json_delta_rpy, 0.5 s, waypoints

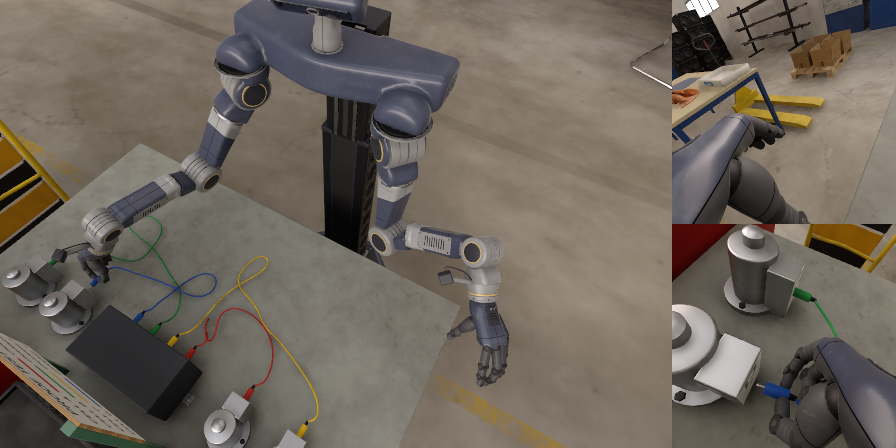R 611 -400 854, 35 23 -91, -3 -97 -26, 2, tips 18 34 106, 20 57 108, 7 46 63, -10 43 56, -22 42 51. L 358 538 973, 41 -4 -91, -61 -75 -24, 96, tips 15 12 123, 21 -106 124, 4 -106 125, -13 -107 122, -28 -104 102. Base. Camera 716 399 1838, -50 -27 -82, -49 87 1

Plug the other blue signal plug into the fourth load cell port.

{"right": {"position": {"x": 11.5, "y": -0.4, "z": 1.8}, "rotation": {"roll": -0.1, "pitch": -0.2, "yaw": 0.0}, "grip": 0.00, "thumb": {"thumb_x": 1.2, "thumb_y": 9.0, "thumb_z": -4.0}, "index": {"index_x": -0.1, "index_y": -9.0, "index_z": -5.1}, "middle": {"middle_x": 0.0, "middle_y": 0.0, "middle_z": 0.1}, "ring": {"ring_x": -0.4, "ring_y": 0.3, "ring_z": 0.3}, "little": {"little_x": 0.4, "little_y": 0.0, "little_z": 0.3}}, "left": {"position": {"x": -1.3, "y": 0.3, "z": 0.5}}}
